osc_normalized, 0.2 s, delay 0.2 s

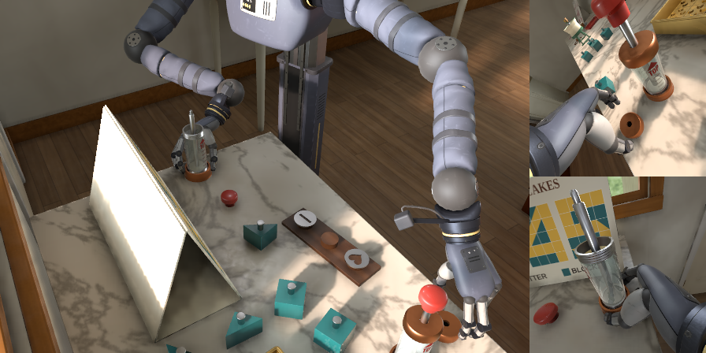R 478 94 18, 51 55 -67, 76 -64 5, 59, tips 15 10 125, 24 84 125, 7 84 125, -10 42 56, -22 42 51. L 505 768 60, 0 0 -100, -56 -83 0, 76, tips 15 -1 124, 23 -92 126, 6 -92 125, -10 -40 66, -22 -39 60. Base. Camera 1091 816 787, -59 -48 -65, -63 77 0

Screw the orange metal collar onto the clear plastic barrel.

[0.000, 0.000, 0.000, 0.000, 0.000, 0.000, 0.08, 0.000, 0.000, 0.000, 0.000, 0.000, 0.000, 0.000, 0.000, 0.000, 0.000, 0.000, 0.000, 0.000, 0.000, 0.000, -0.003, -0.006, -0.114, 0.000, 0.000, 0.000, -0.58, 0.000, 0.000, 0.000, 0.000, 0.000, 0.000, 0.000, 0.000, 0.000, 0.000, 0.000, 0.000, 0.000, 0.000, 0.000, 0.000, 0.000, 0.000]
